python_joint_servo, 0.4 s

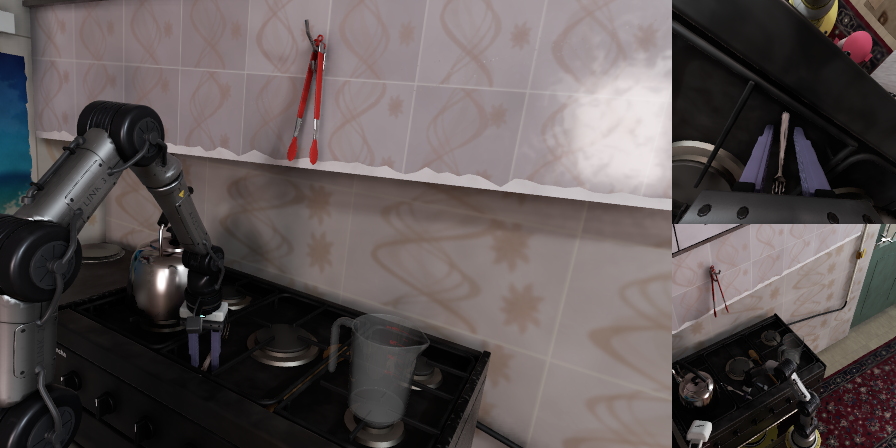R joints -13 4 35 105 6 27 -21, 373 100 13, 15 8 -98, -49 87 0, 29. Camera -205 -470 507, 86 46 -22, 49 -86 11
arm.servo_j([-0.233, 0.069, 0.614, 1.825, 0.100, 0.468, -0.361])
arm.gripper.move(0.029)

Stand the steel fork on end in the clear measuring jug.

arm.servo_j([-0.233, 0.073, 0.618, 1.825, 0.102, 0.460, -0.362])
arm.gripper.move(0.000)
